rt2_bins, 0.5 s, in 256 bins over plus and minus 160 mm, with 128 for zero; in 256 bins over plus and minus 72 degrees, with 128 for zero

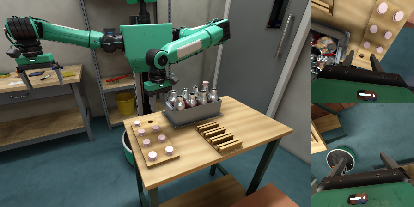R 440 -537 257, 0 0 -100, 0 -100 0, 110. L 585 -86 140, 0 0 -100, 25 -97 0, 52. Base. Camera 1134 -253 466, -85 23 -48, 29 96 -4

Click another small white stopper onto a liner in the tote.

0 128 128 128 128 128 128 0 133 114 81 128 128 128 135 128 128 128
